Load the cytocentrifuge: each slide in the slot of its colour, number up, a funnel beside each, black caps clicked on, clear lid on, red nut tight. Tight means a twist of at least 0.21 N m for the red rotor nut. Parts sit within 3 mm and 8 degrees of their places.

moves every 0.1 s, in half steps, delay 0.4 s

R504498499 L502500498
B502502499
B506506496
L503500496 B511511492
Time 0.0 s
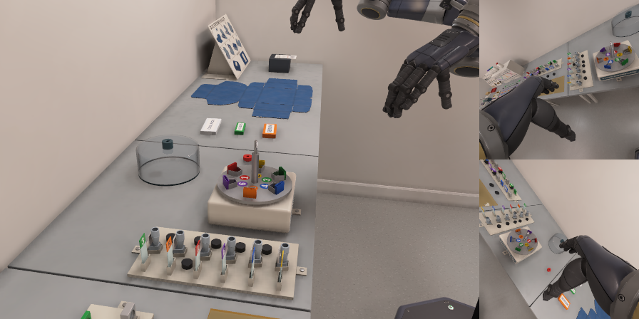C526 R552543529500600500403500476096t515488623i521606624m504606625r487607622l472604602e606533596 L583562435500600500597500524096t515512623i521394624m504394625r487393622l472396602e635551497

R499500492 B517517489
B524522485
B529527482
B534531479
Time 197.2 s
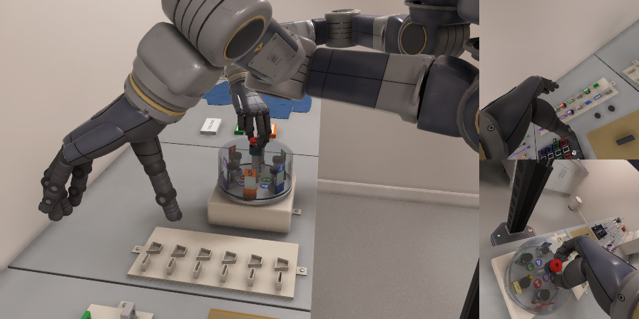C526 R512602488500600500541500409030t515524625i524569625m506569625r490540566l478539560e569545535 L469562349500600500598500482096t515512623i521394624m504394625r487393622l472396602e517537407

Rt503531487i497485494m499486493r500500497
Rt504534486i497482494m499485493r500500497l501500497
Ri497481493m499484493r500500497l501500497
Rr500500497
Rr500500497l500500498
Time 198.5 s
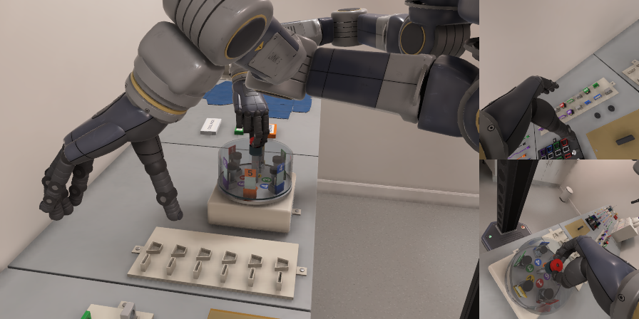C526 R512602488500600500522500402020t512529624i524565625m506565625r490541558l479540553e573544537 L470561349500600500598500482096t515512623i521394624m504394625r487393622l472396602e517537407

R498498499500556500500t514532486m498482492r499501499l500501500
R498498499501552502500
R498498499501548502500t517533486r500501499e535478504
R498498499501546502500
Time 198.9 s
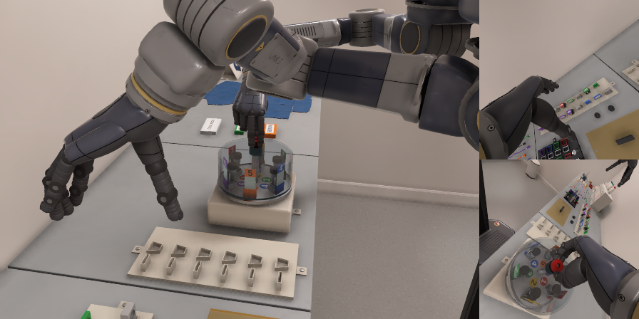C526 R513602488500600500479500402019t507530623i526562625m507566625r490542557l478541551e585545540 L470561349500600500598500482096t515512623i521394624m504394625r487393622l472396602e517537407

R498496499500542500500t519532486i494485494
R499496498500540500500
R503498497500536500500t519532486i495482493m501486494e513464500
R505496496500532500500t520533486m501488495
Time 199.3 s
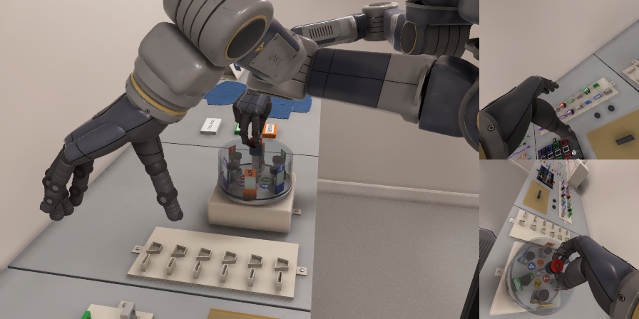C526 R513602488500600500445500416017t506531623i527562625m505565625r490543556l478542551e594541541 L470562349500600500598500482096t515512623i521394624m504394625r487393622l472396602e517538407

R510496491502524499500t518531486i497479492m500494497
R511496488502520499500
R511496488500518500500
R509496489498514499500t519530486i495478491
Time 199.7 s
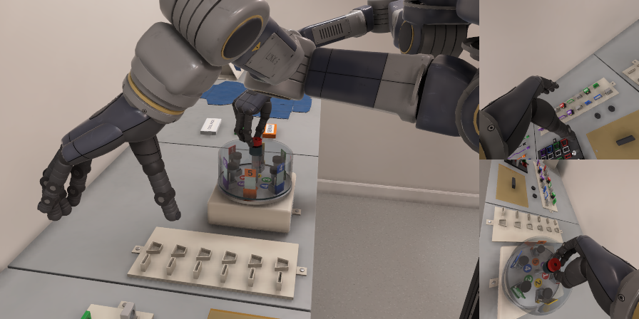C526 R511602489500600500424499434014t509532623i524565625m506558623r490543556l478542551e598535541 L469561350500600500598500482096t515512623i521394624m504394625r487393622l472396602e517537407

R509496489499508498500
hold
Rt520529486i497477491m501497499
R511496482i498476491m501501501
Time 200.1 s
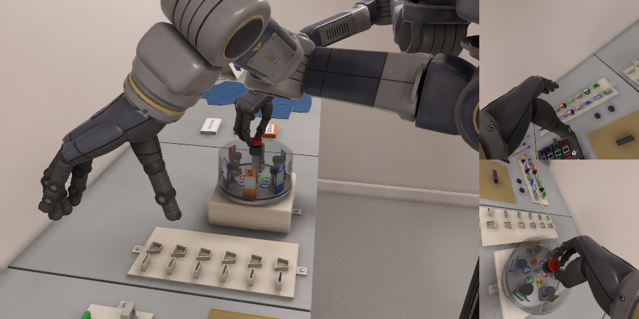C526 R511602490499600500416499446013t509534623i525565625m505557622r490543556l478542551e598530541 L469562350500600500598500482096t515512623i521394624m504394625r487393622l472396602e517537407

hold
Rt514522491i498482494
Rt505508498i499494498
R511496482t500499500i500501500
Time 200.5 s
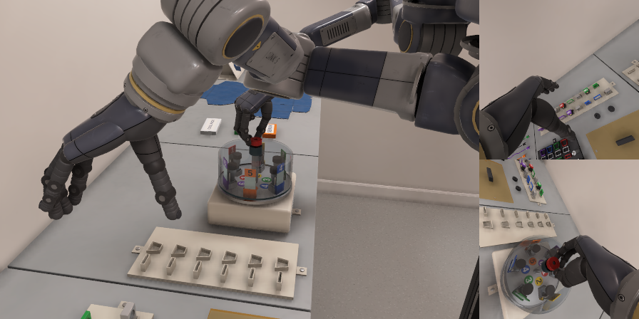C526 R511602490499600500414499448009t511535622i523566625m506553620r490543556l478542551e599528541 L469562350500600500598500482096t515512623i521394624m504394625r487393622l472396602e517537407

Rt501498500i500502500m500502500
R510496484t502497500i500503500m500503500
R510496484t502497500i500503500m500504500
R510492484t504485501i500512500m500518503r500500503l501498502e493492498
R508478485t505474501i500518500m501531503r500499504l500499503
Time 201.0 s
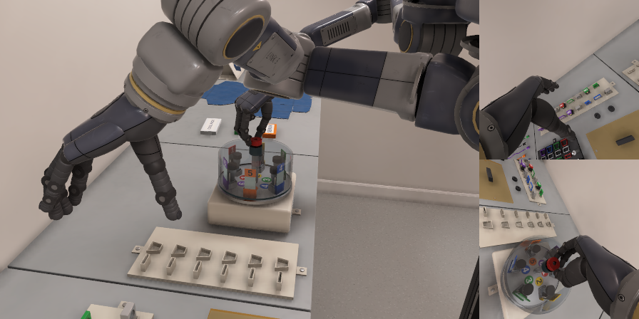C526 R511602490499600500414499449012t509534623i523567626m506554621r490543556l478542551e598528541 L469562350500600500598500482096t515512623i521394624m504394625r487393622l472396602e517537407

R507460489t504471501i500524500m501542501r500498507l501498505
R512444505500494500500i500516499m501526500r500499504l500499503
R522432516500488500500t500491500i500506499m500509500r499501503l501498503
R531424526500486500500m500497501r500500502l501499503e548490494
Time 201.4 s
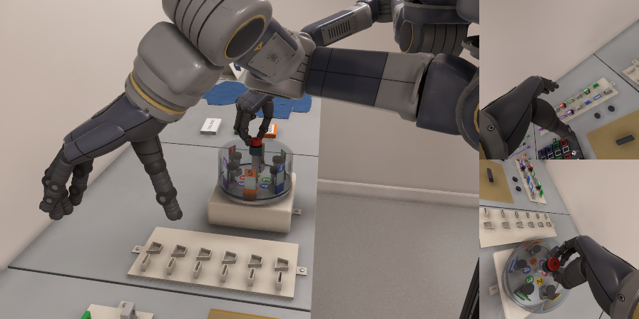C526 R512602490499600500414500449024t511528623i523573626m505561622r490543556l478542551e598527541 L469562350500600500598500482096t515512623i521394624m504394625r487393622l472396602e517537407

R536426529500486500500r500500502e545488490
R532442524500488500500
R526460517499490498500r500499501l500500501
R515480508499494498500r500499501
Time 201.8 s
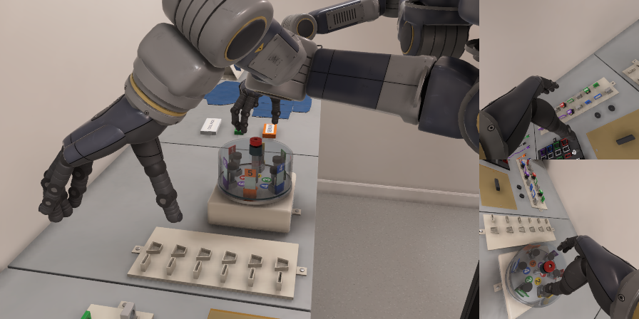C526 R514590490500600500417500445082t515500624i523595625m506598624r490541562l478539556e604525540 L470562349500600500598500482096t515512623i521394624m504394625r487393622l472396602e517537407

Rr500499501
hold
Rr500500501
hold
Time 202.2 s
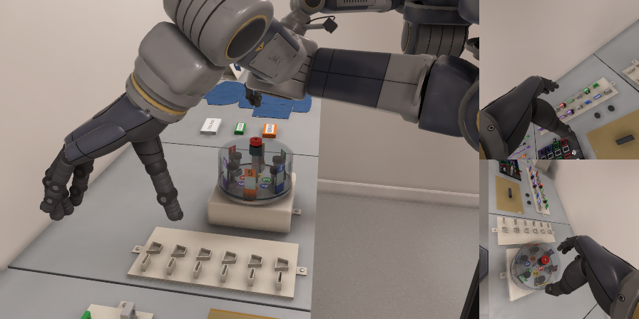C526 R521577496499600500422500437080t514499624i523594625m506594625r490541565l479539559e613524538 L470561349500600500598500482096t515512623i521394624m504394625r487393622l472396602e517537407

hold
hold
hold
hold
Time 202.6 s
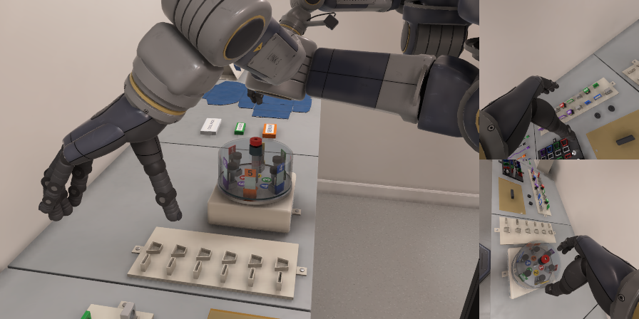C526 R521577496500600500423500436080t514499624i523594625m506594625r490540566l479539559e614524538 L469562349500600500598500482096t515512623i521394624m504394625r487393622l472396602e517537407

hold
hold
hold
hold
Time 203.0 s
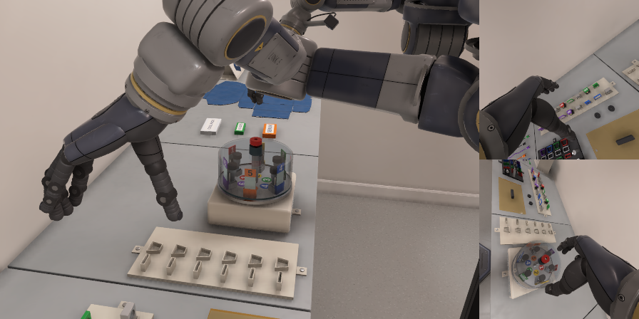C526 R521577496500600500423500437080t514499624i523594625m506594625r490540566l479539559e614524538 L470561349500600500598500482096t515512623i521394624m504394625r487393622l472396602e517537407

hold
hold
hold
hold
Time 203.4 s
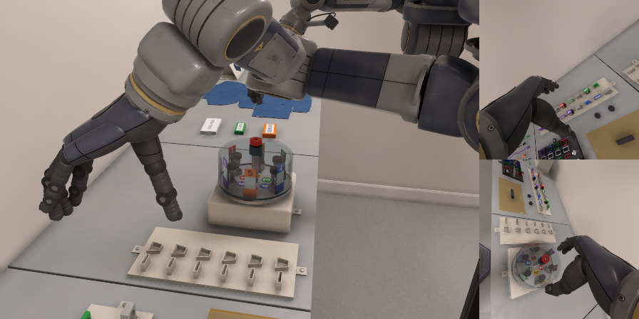C526 R521577496500600500423500437080t514499624i523594625m506594625r490540566l479539559e614524538 L469562349500600500598500482096t515512623i521394624m504394625r487393622l472396602e517537407

done
